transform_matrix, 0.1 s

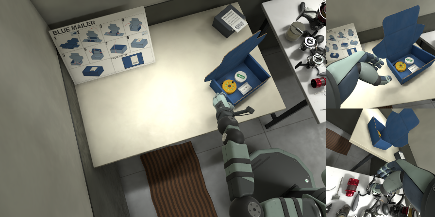R 379 -365 143, 0 0 -100, 77 64 0, 33, tips 12 17 104, 18 62 105, 3 62 105, -11 63 102. L 538 178 226, -7 -56 -83, -100 3 6, 35, tips 13 -15 105, 18 -63 105, 4 -63 105, -10 -64 102. Base. Camera 410 586 1291, 23 -16 -96, -59 -81 -1
right matrix: -0.639 0.769 -0.005 0.379 0.769 0.639 0.000 -0.365 0.003 -0.004 -1.000 0.143; gripper: 0.033; thumb: 0.012 0.017 0.104; index: 0.018 0.062 0.105; middle: 0.003 0.062 0.105; ring: -0.011 0.063 0.102
left matrix: 0.006 -0.998 -0.065 0.538 -0.830 0.031 -0.556 0.178 0.557 0.057 -0.828 0.226; gripper: 0.035; thumb: 0.013 -0.015 0.105; index: 0.018 -0.063 0.105; middle: 0.004 -0.063 0.105; ring: -0.010 -0.064 0.102
base: 0.000 0.000 0.000

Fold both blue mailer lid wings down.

right matrix: -0.640 0.768 -0.007 0.381 0.769 0.640 -0.003 -0.362 0.002 -0.007 -1.000 0.144; thumb: 0.013 0.017 0.104
left matrix: 0.007 -0.998 -0.067 0.540 -0.828 0.032 -0.560 0.181 0.561 0.059 -0.826 0.225; middle: 0.004 -0.062 0.105; ring: -0.010 -0.063 0.102
base: -0.002 -0.001 0.001
